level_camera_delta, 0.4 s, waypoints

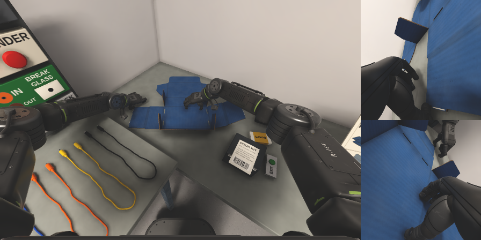R 72 529 530, 2 97 24, -99 -2 17, 62, tips 10 3 104, 17 77 105, 3 78 105, -11 79 102, -23 80 90. L -231 540 561, -14 89 43, -80 15 -58, 30, tips 10 -10 91, 13 -67 91, 5 -37 63, -8 -34 55, -18 -33 50. Base. Head 0 50. Camera 544, 0 76 65, 100 0 0

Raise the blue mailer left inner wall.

R502514502499500498501t502499500i501500500m500500500r500500500l500500500 L504493502500500500497t506497499i500500500m500500500r500500500l500500500
